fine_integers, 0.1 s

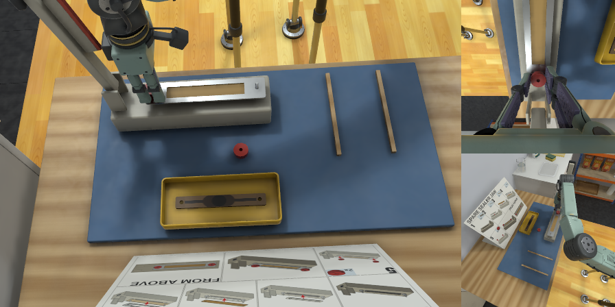R 647 -366 907, 0 0 -100, 99 -14 0, 26. Camera 1113 -260 1580, -42 2 -91, 16 98 -6
64713,-36558,90723,-23697,-20587,-36,2627

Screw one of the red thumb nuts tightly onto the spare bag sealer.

64750,-36614,90723,-24834,-19197,-38,2214
